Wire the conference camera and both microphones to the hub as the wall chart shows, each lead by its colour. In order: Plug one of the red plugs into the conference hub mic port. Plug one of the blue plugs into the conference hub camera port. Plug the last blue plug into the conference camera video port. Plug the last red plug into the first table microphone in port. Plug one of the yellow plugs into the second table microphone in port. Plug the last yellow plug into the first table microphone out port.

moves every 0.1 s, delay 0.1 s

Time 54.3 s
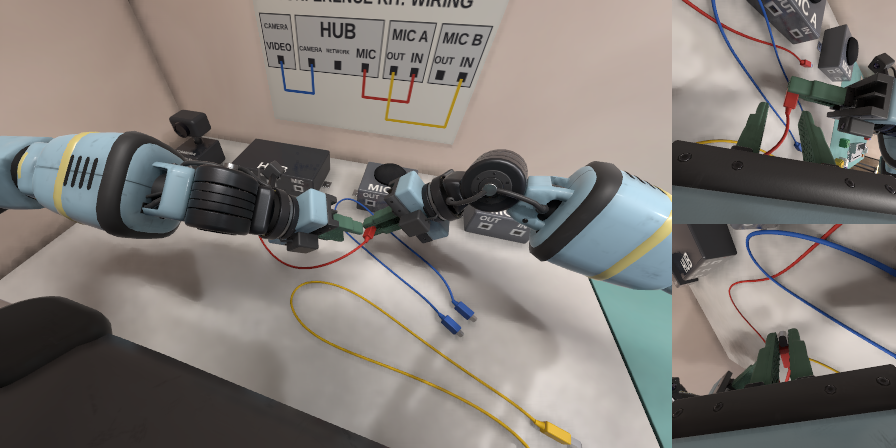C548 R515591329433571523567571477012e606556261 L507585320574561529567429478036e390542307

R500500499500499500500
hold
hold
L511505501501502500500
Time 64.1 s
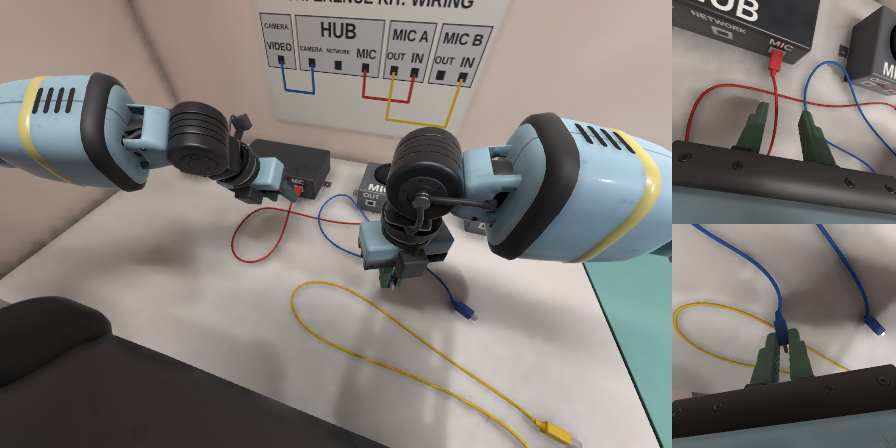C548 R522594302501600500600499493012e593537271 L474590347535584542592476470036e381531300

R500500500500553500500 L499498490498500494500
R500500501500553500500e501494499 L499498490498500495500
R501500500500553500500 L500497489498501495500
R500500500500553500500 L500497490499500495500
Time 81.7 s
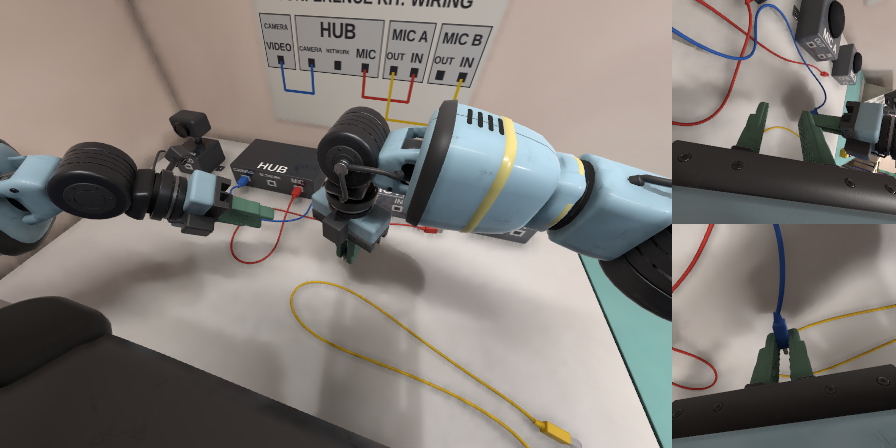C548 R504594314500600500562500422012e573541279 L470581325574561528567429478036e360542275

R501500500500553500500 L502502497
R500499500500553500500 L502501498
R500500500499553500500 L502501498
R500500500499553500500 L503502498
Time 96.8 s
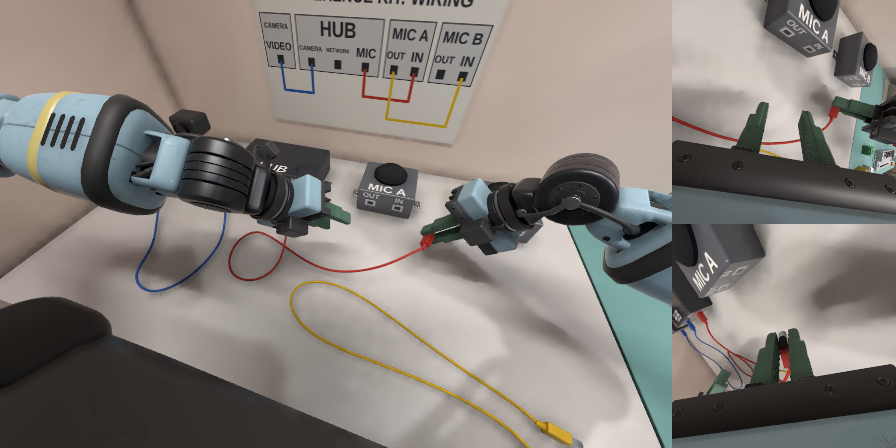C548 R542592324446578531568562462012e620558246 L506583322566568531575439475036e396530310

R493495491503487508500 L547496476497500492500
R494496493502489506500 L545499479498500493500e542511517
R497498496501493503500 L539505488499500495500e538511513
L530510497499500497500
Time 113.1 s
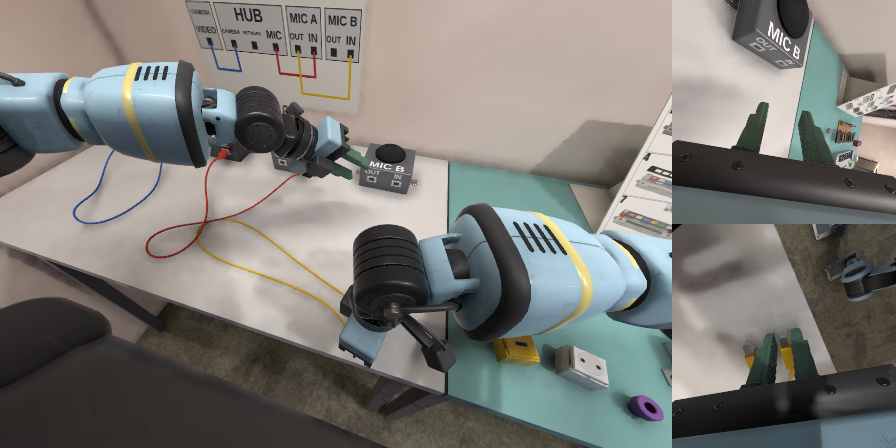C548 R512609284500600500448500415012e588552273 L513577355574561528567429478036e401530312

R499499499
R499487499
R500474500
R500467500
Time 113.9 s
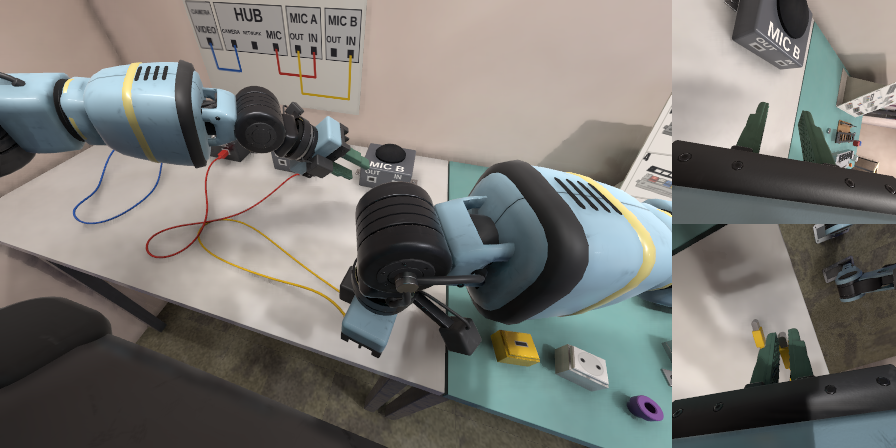C548 R512595283500600500470500405012e589544273 L513577355574561528567429478036e401530312

R500500501500447500500
R500500500500447500500
R500500499500448501500
R500500500500447501500
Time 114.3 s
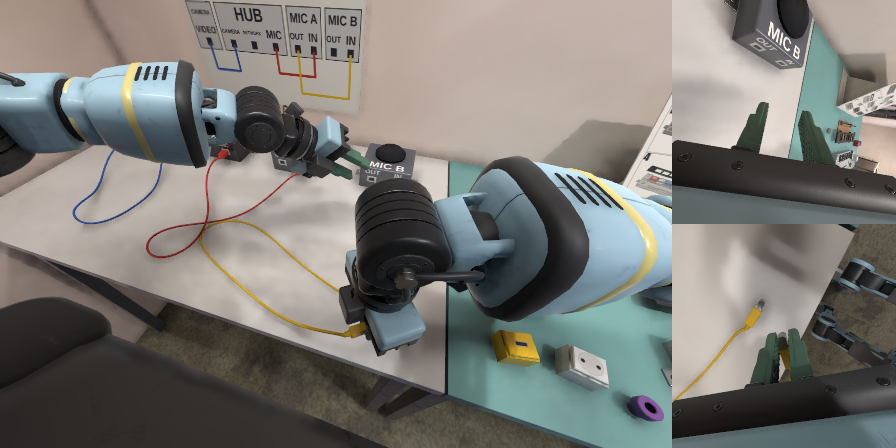C548 R512595283500600500547500412012e589544273 L513577355574561528567429478036e401530312

R501500502501451501500
R505499513503468504500
R509499525505487508500e521502490
R513498535506496512500
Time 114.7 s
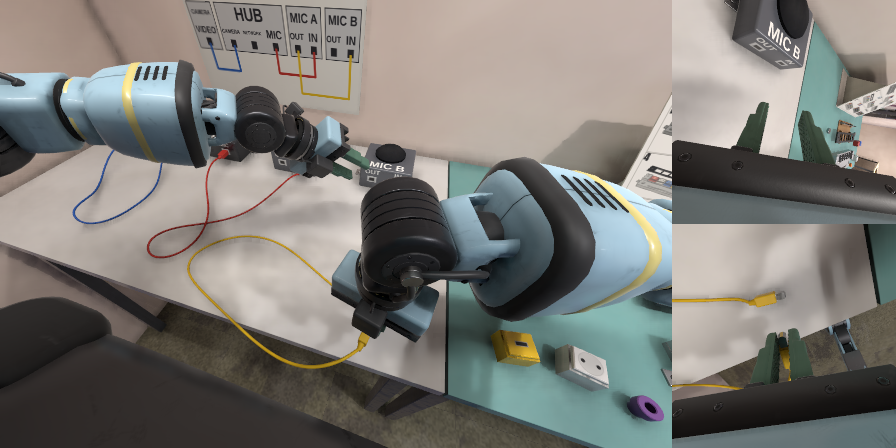C548 R513595287495600502588505452012e593545271 L513577355574561528567429478036e401530312

R515497541507497514500 L501500499
R516497543508496515500 L505502493
R516497542508496515500 L509505487
R516497542507497515500 L513507483
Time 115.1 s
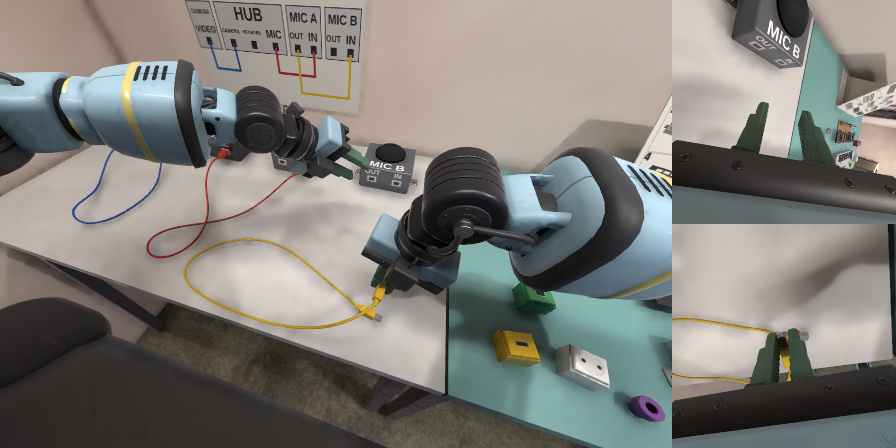C548 R520594305474596512587528459012e604550263 L514577353574561528567429478036e402530312

R516496543507497515500 L515508480
R517496542507496515500 L516508478
R517496542507496515500 L516508478500500499500e510504505
R517496542507497515500 L516508478
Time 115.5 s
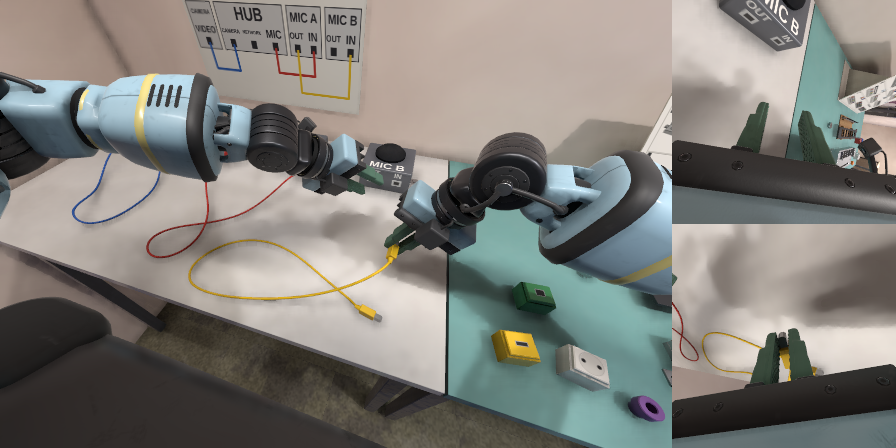C548 R528592323453586518580551468012e608557259 L520581343574561528567429478036e406532314

R516495541506497515500 L516508479
R515496537505497514500 L514507481
R512496530505498511500 L511506484
R507498517503499506500 L506503491
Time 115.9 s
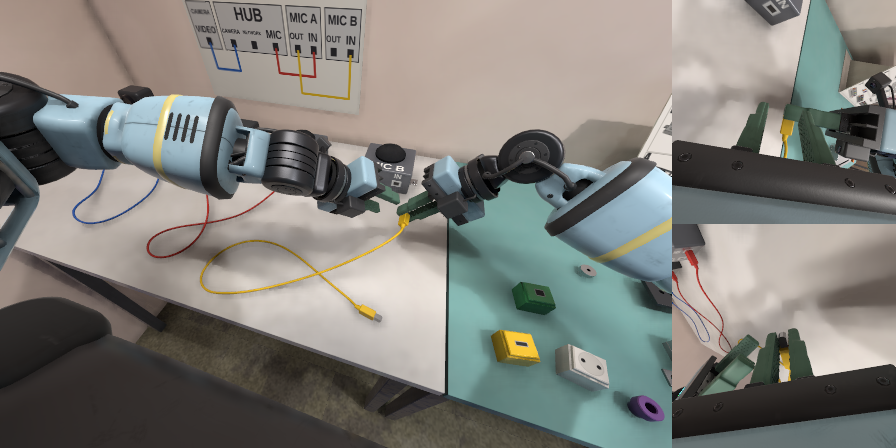C548 R534591340434572522568569476012e605563260 L527584335574561528566429478036e410536316

hold
hold
hold
hold
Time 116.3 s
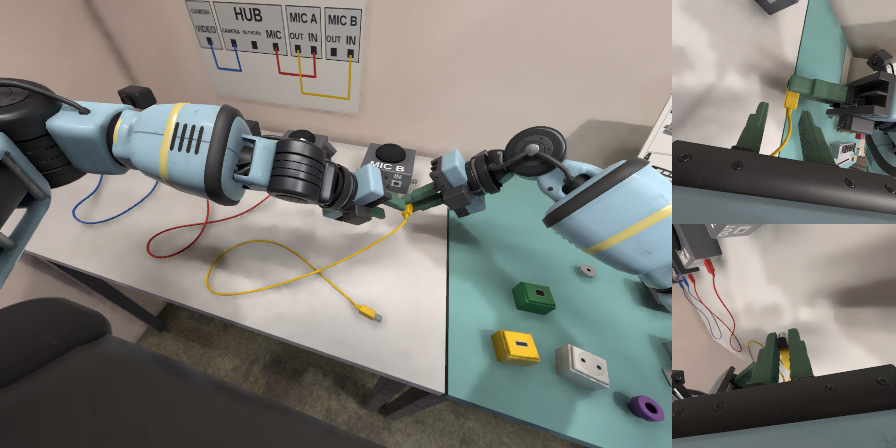C548 R536590342432570523566572478012e605564260 L528585333575561528566429478036e411537317

hold
L511505501500499501500
L522509502
L523511503500499501500
L516510505
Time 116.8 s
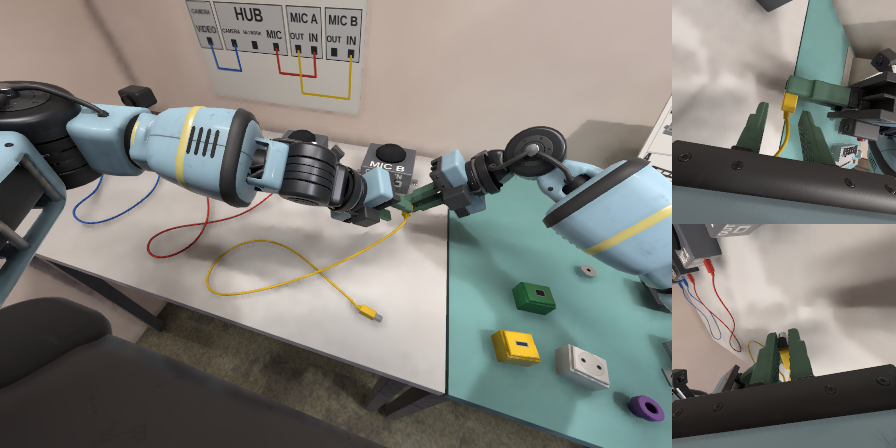C548 R536590342432570523566572478012e605564260 L534587334574561528567429478036e418539319

L508507503e511501502
hold
hold
hold
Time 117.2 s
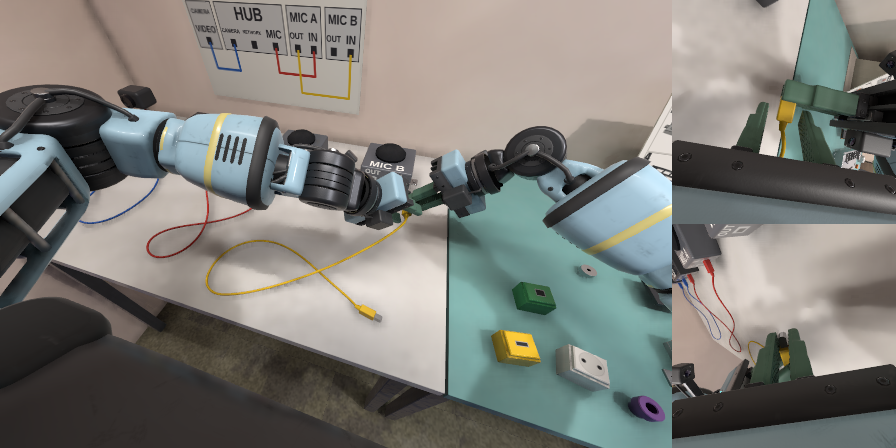C548 R536590342432570523566572478012e605564260 L537590335573562529568430479036e421539319

L500499500500500500464
hold
hold
hold
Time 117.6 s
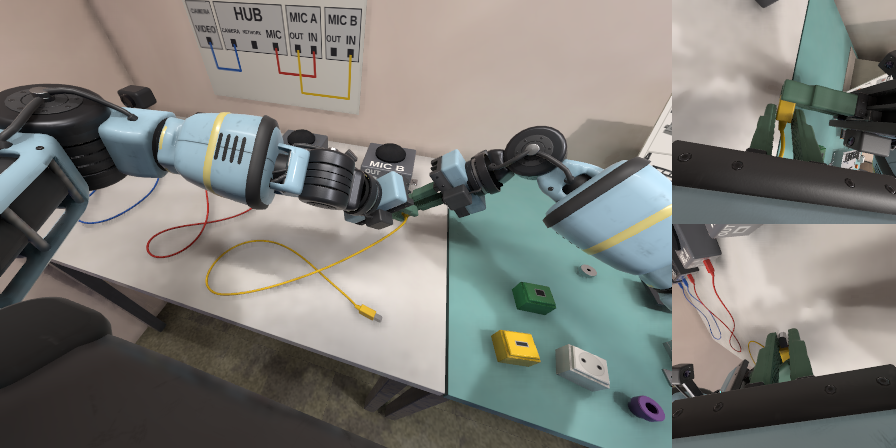C548 R536590342432570523566572478012e605564260 L537589335573562529568430479016e421539319

R500500500500500500518
hold
hold
hold
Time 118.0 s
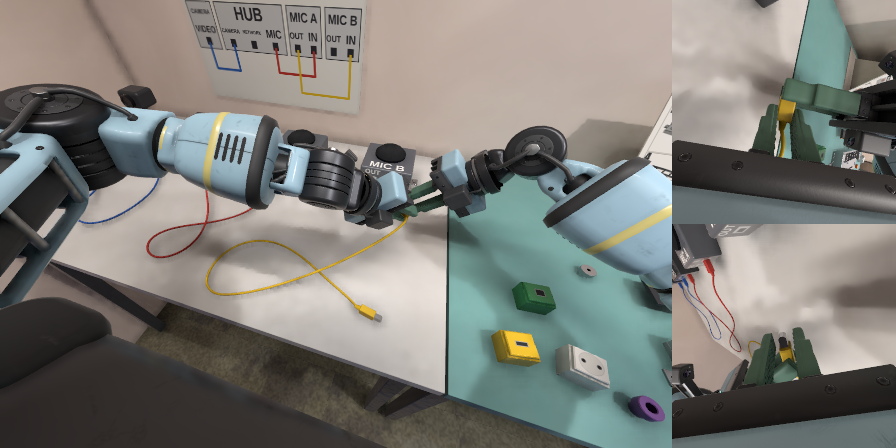C548 R536590342432570523566572478030e605564260 L537589335573562529568430479016e421539319

R505495498
R513486496
R518480492500501500500e514487492 L500502503501500503500
R518481489499504498500 L500506509503500508500
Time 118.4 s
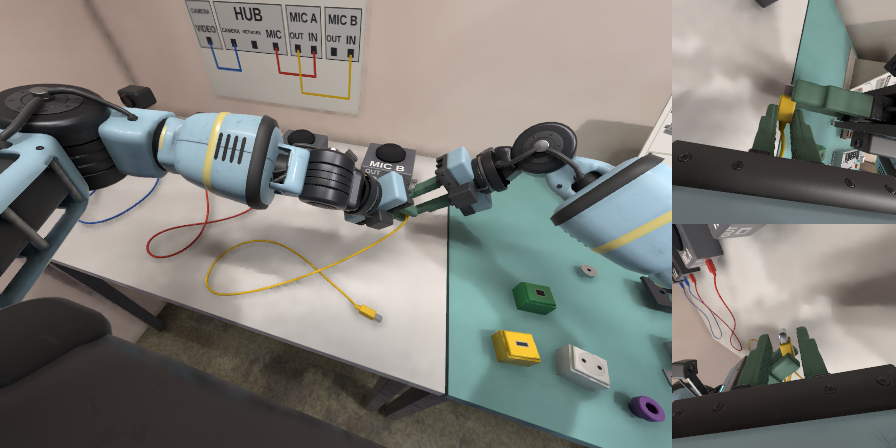C548 R539586341432570523566572478030e608561258 L537590335573562529568430479016e422538319

R517486485498508496500 L500509515504500513500
R517495480497513495500 L499511518505500516500
R514500478497516494500 L499511520505500518500
R509502478496517493500 L499510520505500518500
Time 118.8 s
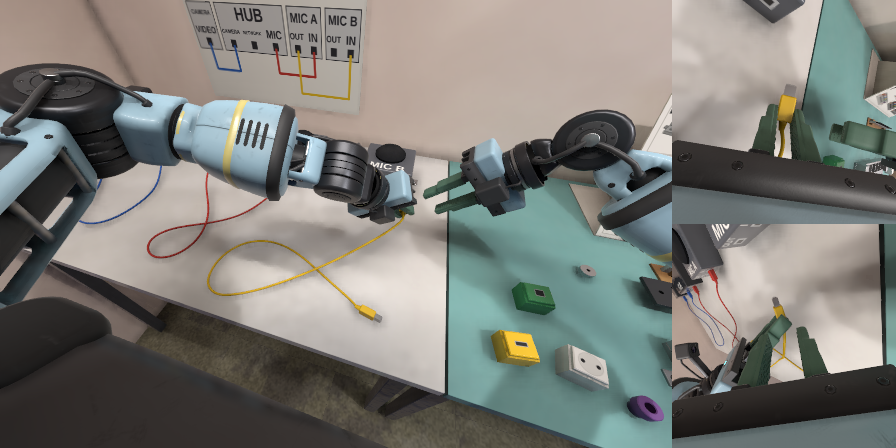C548 R547582334441574531566567465030e617556250 L537594342559573533580446474016e431532319

R504501480495517493500e508493492 L499510521506500518500e532486498
R499501481495517494500e506488495 L499511521506500518500
R496502482495517495500 L499510521505500518500
R495502481494517495500 L498510520505500518500
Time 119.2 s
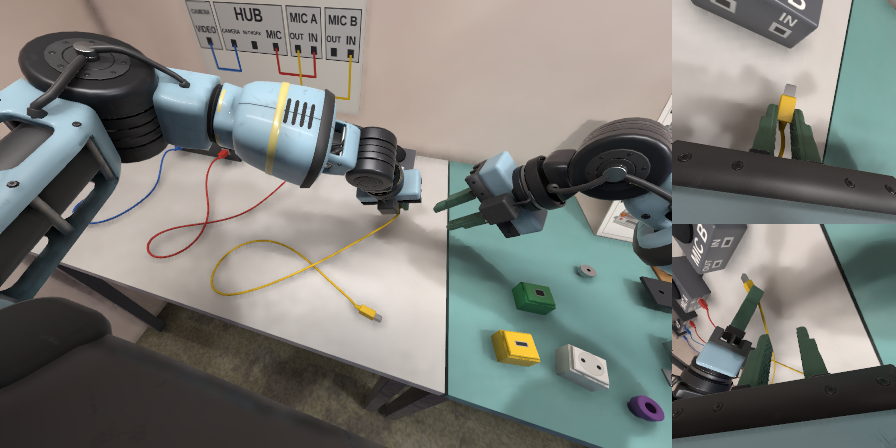C548 R548582325458582539560558445030e621551246 L537599351538583540591473470016e445528318

R497502482494516495500 L499508518505500517500
R502501483494514496500 L499507516505500515500
R505501487496510497500 L499505511504500510500
R503500494 L500502505
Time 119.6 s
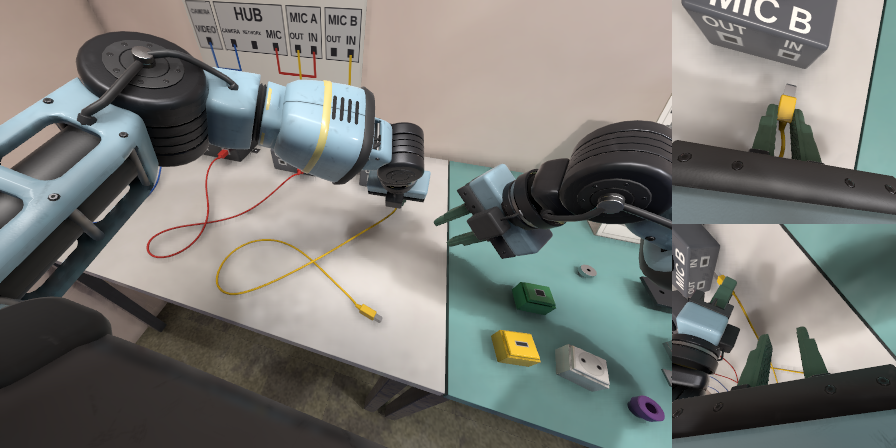C548 R547583317472587540549549428030e621548246 L536602358518587546595497469016e456529316

hold
R500500500
hold
R498501498498502500500 L500501503500500501500
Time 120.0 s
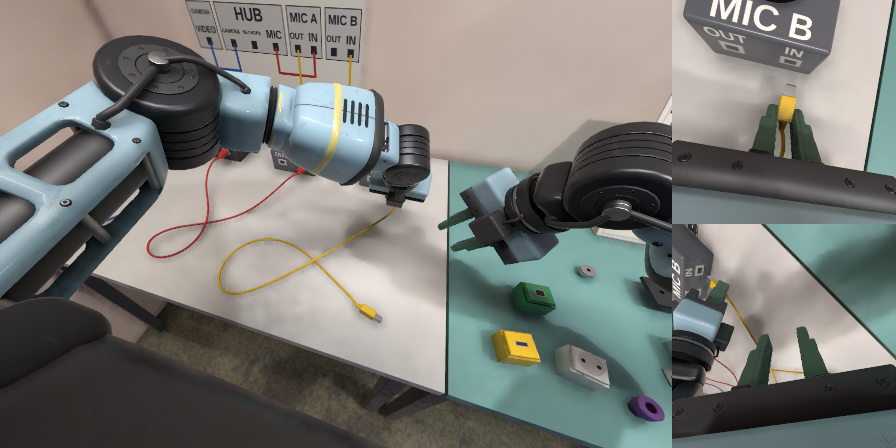C548 R548583317474588540548548427030e621548246 L536603359516587547595499469016e456529316

R494503495496507498500 L498503509
R490505492495512497500 L499503511
R488506489494515497500 L500501510e505500500
R487507488493517497500 L502500507e506501499
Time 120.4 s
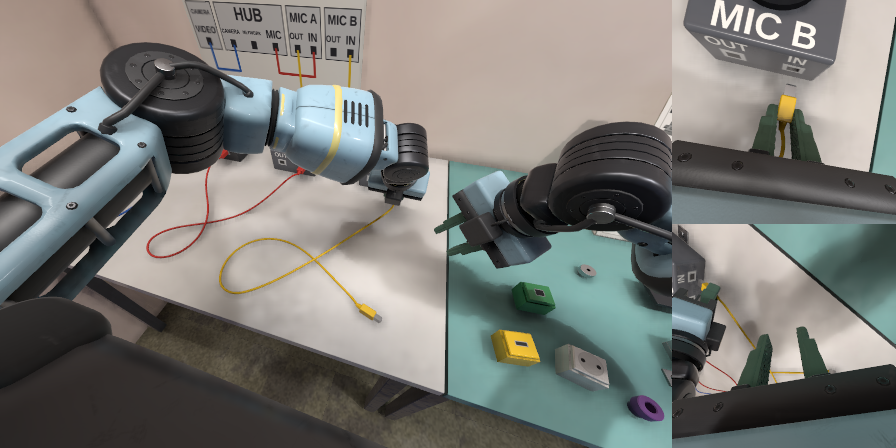C548 R545584314481591538539542418030e618547251 L536604363516587547595500469016e458530316

R487507487492517497500 L502499507e504503500
R486507488492517497500 L503499509e504503499
R487507487492517498500 L503501510
R487505488493516499500 L504499512
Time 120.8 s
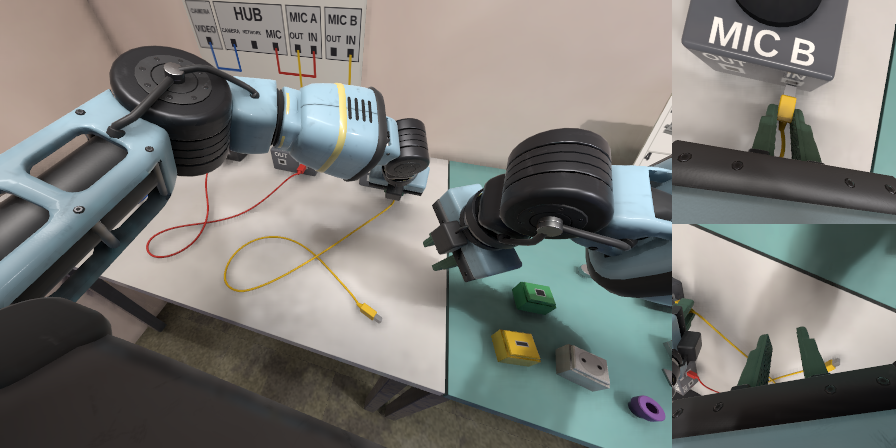C548 R539587309494595531517531407030e610546259 L537603366516587547595500469016e460532315

R489505490493514499500 L504500514
R492504494495510500500 L504500513
hold
hold
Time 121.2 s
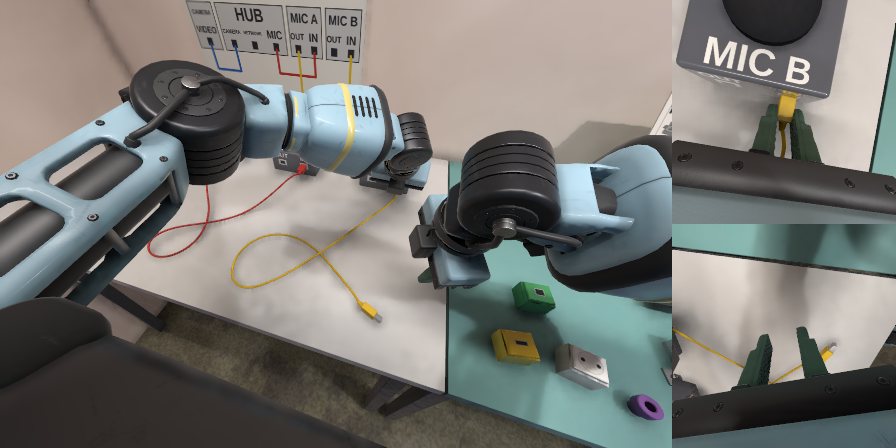C548 R535589305499597523500523403030e606546263 L539603369515587546595500469016e462534315

R501501501
hold
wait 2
R501501503
hold
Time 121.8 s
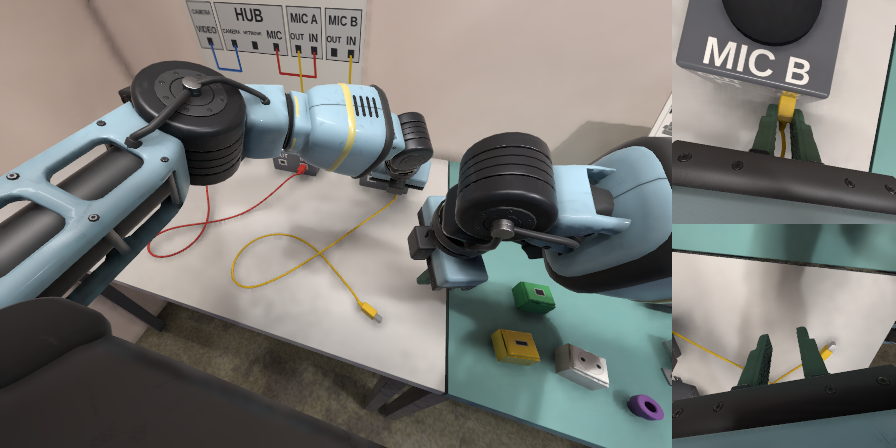C548 R535589305499597523500523403030e606546263 L538603369515587546595500469016e462534316

hold
hold
L501500503
L500500499
L499500498501500500500
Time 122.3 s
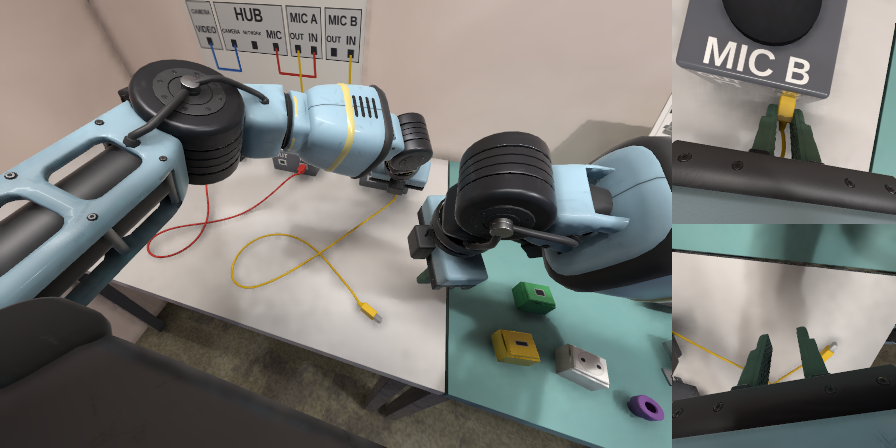C548 R535589305499597523500523403030e606546262 L538603369515587547595500469016e461533315

R500500500
hold
hold
L500500499500500500515
L500500500
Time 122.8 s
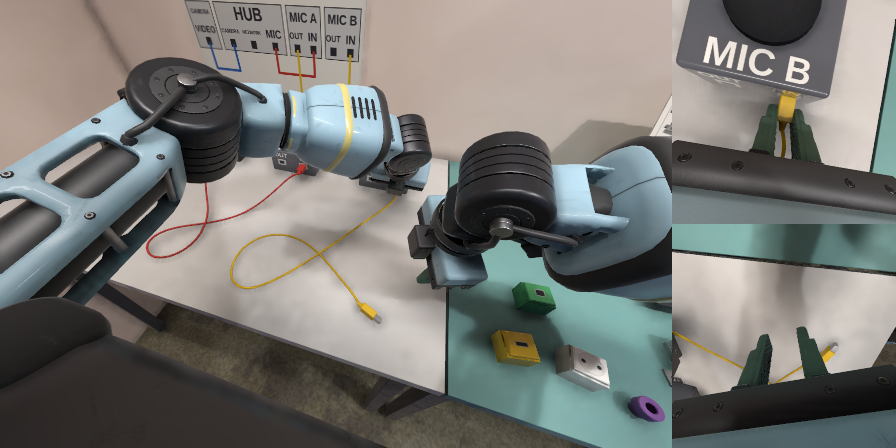C548 R535589305499597523500523403030e606546262 L538603369515587548595500469016e461533315

hold
R499501500500501500500 L500499500500500500505
R496502497498506500500 L499491496
R492503494496511500500 L495481492
